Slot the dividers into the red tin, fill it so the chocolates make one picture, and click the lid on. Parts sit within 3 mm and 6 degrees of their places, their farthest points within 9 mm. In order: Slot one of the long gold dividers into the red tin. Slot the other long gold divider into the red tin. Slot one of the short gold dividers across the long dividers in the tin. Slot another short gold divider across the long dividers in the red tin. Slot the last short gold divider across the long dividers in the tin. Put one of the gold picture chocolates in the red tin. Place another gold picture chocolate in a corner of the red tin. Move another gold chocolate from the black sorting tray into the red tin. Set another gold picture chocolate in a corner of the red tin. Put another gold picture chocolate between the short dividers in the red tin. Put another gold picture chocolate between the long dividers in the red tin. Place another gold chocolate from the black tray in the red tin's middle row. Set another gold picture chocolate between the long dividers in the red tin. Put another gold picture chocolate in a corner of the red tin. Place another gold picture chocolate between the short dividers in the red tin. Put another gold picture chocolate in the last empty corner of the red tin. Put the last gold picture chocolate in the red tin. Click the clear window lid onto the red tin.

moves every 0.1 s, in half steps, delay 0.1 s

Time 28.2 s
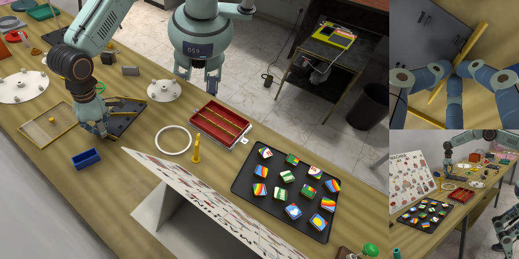C551 R432646363500600500462500408005t500488647i508505647m491506647e471553434

Rt500508496i493495495m509494495
Rt500514493i487491490m516490490
Rt500517491i482488486m520488487
Rm518489488
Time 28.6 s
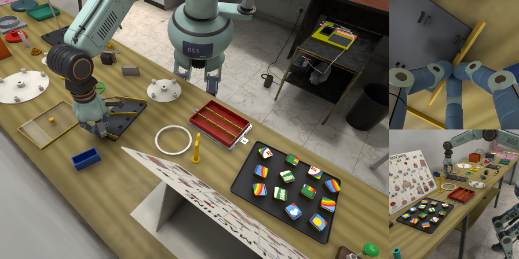C551 R432646363500600500462500408001t500490646i506504646m493504646e471553434

Ri483489487m518489487
Rt500515492i482489487
hold
R500498500
R500488500
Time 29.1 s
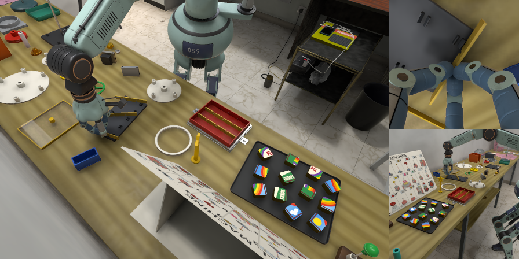C551 R432646363500600500462500408000t500491646i505504646m494504645e471553434

R502474499
R507454501
R519440502500498500500
R549440505500490500500
